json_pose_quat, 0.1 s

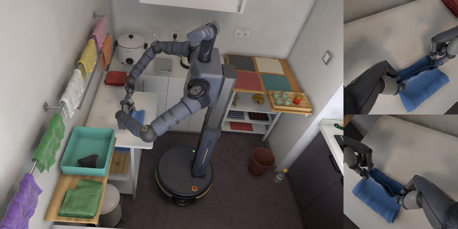R 470 -68 33, -62 37 -70, 78 20 -59, 0, tips 15 40 125, 17 53 126, 6 45 63, -10 43 56, -22 42 51. L 474 68 34, -61 -39 -69, -79 17 59, 0, tips 15 -39 125, 17 -52 126, 6 -45 63, -10 -43 56, -22 -41 51. Base. Camera 257 1202 1370, -4 -69 -73, -99 -4 9
{"right": {"position": [0.470, -0.068, 0.033], "rotation": [0.381, -0.628, -0.674, 0.081], "gripper": 0.000, "thumb": [0.015, 0.040, 0.125], "index": [0.017, 0.053, 0.126], "middle": [0.006, 0.045, 0.063], "ring": [-0.010, 0.043, 0.056], "little": [-0.022, 0.042, 0.051]}, "left": {"position": [0.474, 0.068, 0.034], "rotation": [0.383, 0.639, -0.663, -0.076], "gripper": 0.000, "thumb": [0.015, -0.039, 0.125], "index": [0.017, -0.052, 0.126], "middle": [0.006, -0.045, 0.063], "ring": [-0.010, -0.043, 0.056], "little": [-0.022, -0.041, 0.051]}, "base": [0.000, 0.000, 0.000]}

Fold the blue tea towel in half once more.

{"right": {"rotation": [0.377, -0.627, -0.677, 0.074], "gripper": 0.005, "thumb": [0.015, 0.028, 0.124], "index": [0.015, 0.067, 0.126], "middle": [0.006, 0.042, 0.072], "ring": [-0.010, 0.041, 0.064], "little": [-0.021, 0.039, 0.057]}, "left": {"position": [0.474, 0.068, 0.033], "rotation": [0.376, 0.640, -0.666, -0.073], "gripper": 0.005, "thumb": [0.015, -0.029, 0.124], "index": [0.015, -0.067, 0.127], "middle": [0.006, -0.043, 0.071], "ring": [-0.010, -0.040, 0.063], "little": [-0.021, -0.040, 0.058]}}
